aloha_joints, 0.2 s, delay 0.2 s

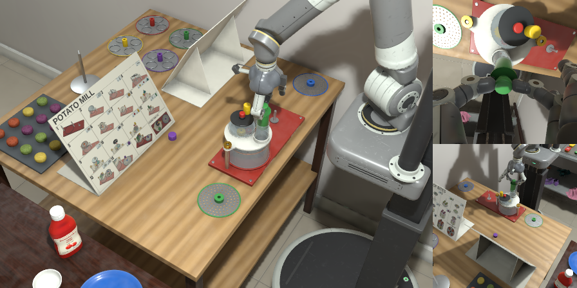R joints -60 12 -49 136 -2 43 73, 408 67 246, 0 -7 -100, 18 -98 7, 22, tips 0 -26 158, 30 95 176, 0 20 159, -30 94 176. Torso joints 893. Camera -149 1188 1373, 38 -58 -72, -84 -55 0
[-1.053, 0.212, -0.861, 2.368, -0.042, 0.755, 1.271, 0.15, 0.000, -0.026, 0.158, 0.030, 0.095, 0.176, 0.000, 0.020, 0.159, -0.030, 0.094, 0.176, 0.893]

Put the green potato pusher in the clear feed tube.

[-0.965, 0.310, -0.777, 2.386, 0.115, 0.648, 1.191, 0.05, 0.000, -0.021, 0.157, 0.030, 0.095, 0.177, 0.000, 0.012, 0.156, -0.030, 0.094, 0.176, 0.893]
